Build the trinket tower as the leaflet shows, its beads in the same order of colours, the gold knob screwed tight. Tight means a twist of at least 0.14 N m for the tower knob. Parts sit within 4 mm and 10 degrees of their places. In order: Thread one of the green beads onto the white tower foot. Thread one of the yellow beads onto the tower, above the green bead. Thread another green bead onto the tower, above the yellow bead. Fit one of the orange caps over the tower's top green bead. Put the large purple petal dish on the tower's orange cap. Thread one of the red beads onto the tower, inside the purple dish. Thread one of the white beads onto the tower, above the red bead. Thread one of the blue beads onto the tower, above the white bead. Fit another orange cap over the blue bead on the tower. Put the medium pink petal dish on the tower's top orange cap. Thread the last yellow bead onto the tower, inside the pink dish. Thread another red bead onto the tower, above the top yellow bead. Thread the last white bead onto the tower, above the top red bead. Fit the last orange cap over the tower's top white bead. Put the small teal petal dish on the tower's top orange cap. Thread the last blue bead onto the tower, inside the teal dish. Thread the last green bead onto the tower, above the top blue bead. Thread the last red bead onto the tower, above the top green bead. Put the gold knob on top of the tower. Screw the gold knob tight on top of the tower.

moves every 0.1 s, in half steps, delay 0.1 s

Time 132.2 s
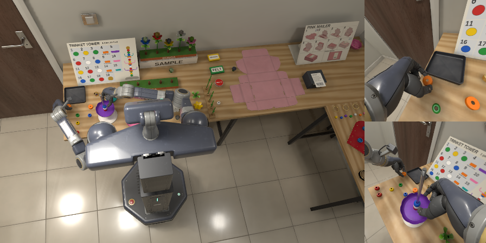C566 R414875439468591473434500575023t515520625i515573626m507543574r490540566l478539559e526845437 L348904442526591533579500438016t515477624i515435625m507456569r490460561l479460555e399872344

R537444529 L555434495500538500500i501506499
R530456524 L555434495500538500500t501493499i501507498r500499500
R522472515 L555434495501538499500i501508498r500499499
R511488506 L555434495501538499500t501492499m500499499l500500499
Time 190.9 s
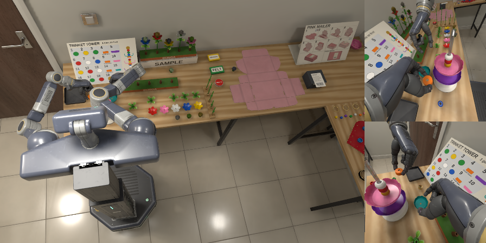C566 R425882466477590464416500555023t515520625i515573626m506543574r490540566l478539559e423815411 L390871446527591469425500434015t515475625i515435626m507456567r490458559l479460554e326848378

R535562565 L543404485e496460534
R527550554 L546404482m500500499r500499499e500458535
R521534538 L546408482t500492499e504458537
R512516519 L539426483t500493499i501508498e507464531
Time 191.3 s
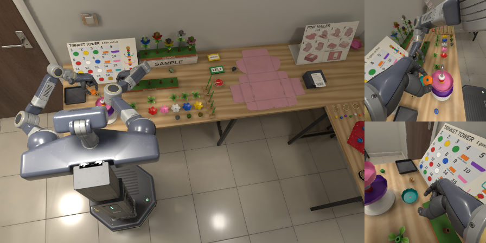C566 R431893478476590464417500555023t515520625i515573626m506543574r490540566l478539559e435822420 L399851443527591468425500434015t515475625i515435626m507456565r490458558l478459552e326839386

L529446487t500494499i501507498m499500501r500500501l500500501e507474523
L517470492r500501501e504486513
Lm500500502r500501502l501501502
Li501506499
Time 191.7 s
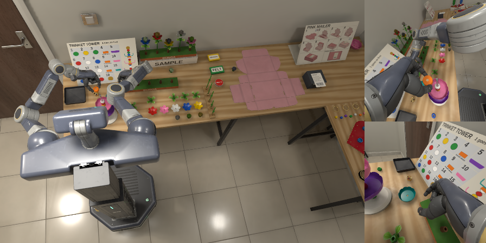C566 R431894479476590465417500555023t515520625i515573626m506543574r490540566l478539559e436822421 L403843441528591468425500434015t515476625i515435626m506456566r490458559l478459554e326836389

hold
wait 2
L500500497
R499498499 L499500499
hold
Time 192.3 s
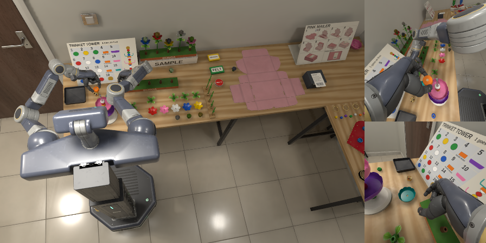C566 R431893479476591465417500555023t515520625i515573626m506543574r490540566l478539559e436822421 L403843441528591468425500434015t515476625i515434626m507456567r490459560l479460554e326836389

hold
hold
Re503514497
Re502534490
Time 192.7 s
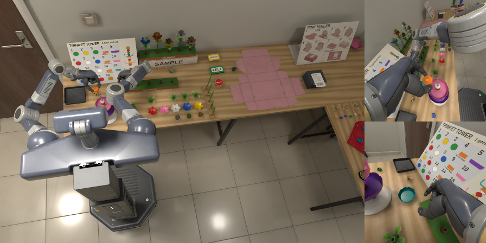C566 R431893479476591465417500555023t515520625i515573626m506543574r490540566l478539559e436823420 L403843441528591468425500434015t515476625i515434626m507456567r490459560l479460554e326836389

R501500499e505548487
Re508554485
Re512552486
Re515552484 Lt501493498m500500501
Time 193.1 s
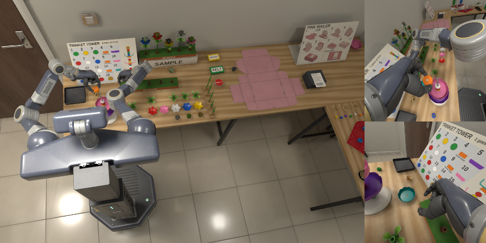C566 R431893479477591465417500555023t515520625i515573626m506543574r490540566l478539559e437834417 L403844441528591468425500434015t515476625i515434626m507456567r490459560l479460554e326836389

Re521552484
Re523548487
Re527544488
Re530542489
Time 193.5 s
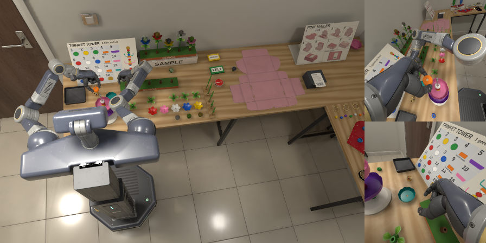C566 R431893479477591465417500555023t515520625i515573626m506543574r490540566l478539559e441845414 L403844441528591468425500434015t516475624i515434626m507456568r490459560l479460554e326836389

Re532538490
Re534536490
Re537532493
Re538530495
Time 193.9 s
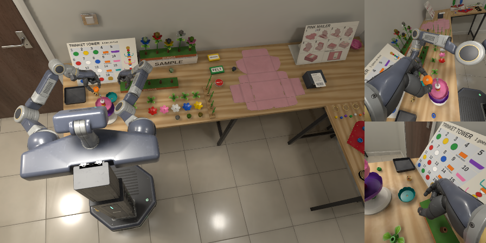C566 R431893479477591465417500555023t515520625i515573626m506543574r490540566l478539559e448853411 L403843441528591468425500434015t516475624i515434626m507456568r490459560l479460554e326836389

Re541528495
Re541524495
Re543520496
R500498497e544518498
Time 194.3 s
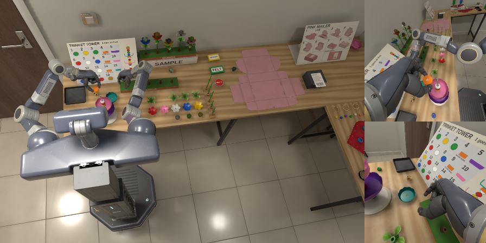C566 R431893479477591464417500555023t515520625i515573626m506543574r490540566l478539559e457859410 L403843441528591468425500434015t516475624i515434626m507456568r490459560l479460554e326836389

Re543514499
Re538510500
hold
hold
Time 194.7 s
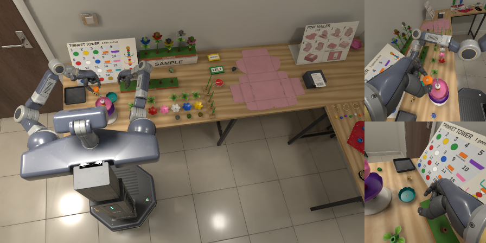C566 R431893479477591464417500555023t515520625i515573626m506543574r490540566l478539559e464861410 L403844441528591468425500434015t516475624i515434626m507456568r490459560l479460554e326836389

hold
hold
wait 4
L512498486
L521498475
